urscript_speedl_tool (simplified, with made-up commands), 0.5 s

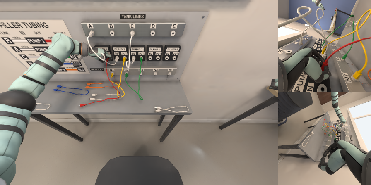R 443 221 204, 12 88 45, -97 -1 26, 0, tips 15 30 91, 16 48 92, 5 36 62. L -183 299 500, 31 84 45, -94 34 1, 3, tips 14 -28 90, 15 -49 92, 5 -37 53. Base. Head 0 43. Camera 1373, 0 76 65, 100 0 0

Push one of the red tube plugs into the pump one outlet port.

right: speedl(in_tool([0.001, -0.001, -0.001, 0.00, 0.00, 0.00]), a=5)
right: rq_move(254)
right: set_thumb([0.000, 0.000, 0.000])
right: set_index([0.000, 0.000, 0.000])
right: set_middle([0.000, 0.000, 0.000])
left: speedl(in_tool([-0.013, 0.002, 0.006, 0.00, 0.00, 0.00]), a=5)
left: rq_move(255)
left: set_thumb([0.002, -0.008, -0.007])
left: set_index([0.002, 0.008, -0.008])
left: set_middle([0.000, 0.000, 0.000])
set_base([0.000, 0.000, 0.000])
set_head([0.00, 0.00])
